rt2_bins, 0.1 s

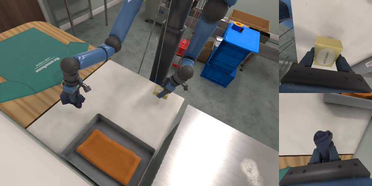R 692 -218 122, 13 -6 -99, 96 26 12, 25. L 346 154 84, 15 -38 -91, 98 18 9, 66. Base. Camera 932 242 800, -56 -22 -80, -50 86 11

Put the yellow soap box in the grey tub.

0 125 137 129 123 125 144 196 140 129 133 127 131 147 83 128 128 128
